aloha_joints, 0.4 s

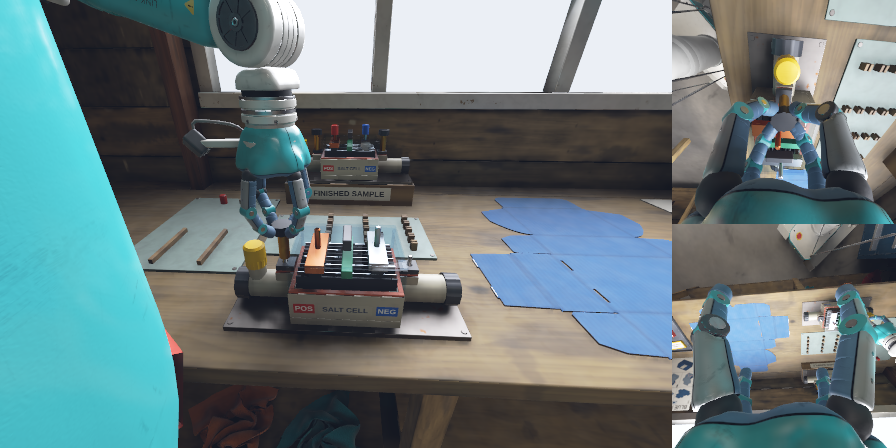R joints 112 17 -52 64 101 -116 -14, 418 29 450, 0 0 -100, 0 100 0, 126, tips 0 -73 123, 72 0 123, 0 72 123, -72 0 123. L joints 33 96 -48 141 -99 73 157, 269 372 127, 0 0 -100, -16 99 0, 22, tips 0 17 123, 17 0 123, 0 -19 123, -18 0 123. Torso joints 482. Base. Head 53 28. Camera 132 73 298, 54 70 -47, 79 -61 0
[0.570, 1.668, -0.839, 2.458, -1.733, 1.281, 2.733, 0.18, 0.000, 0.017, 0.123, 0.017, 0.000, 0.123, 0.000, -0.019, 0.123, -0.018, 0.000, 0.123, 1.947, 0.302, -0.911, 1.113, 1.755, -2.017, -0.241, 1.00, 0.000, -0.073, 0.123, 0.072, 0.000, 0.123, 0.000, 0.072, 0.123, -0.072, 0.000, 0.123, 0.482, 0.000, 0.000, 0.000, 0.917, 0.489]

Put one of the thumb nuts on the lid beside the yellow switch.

[0.561, 1.658, -0.845, 2.452, -1.750, 1.277, 2.734, 0.06, 0.000, 0.003, 0.116, -0.002, 0.000, 0.113, 0.000, 0.001, 0.113, 0.002, 0.000, 0.113, 1.947, 0.301, -0.911, 1.112, 1.754, -2.017, -0.243, 1.00, 0.000, -0.073, 0.123, 0.072, 0.000, 0.123, 0.000, 0.072, 0.123, -0.072, 0.000, 0.123, 0.482, 0.000, 0.000, 0.000, 0.917, 0.488]
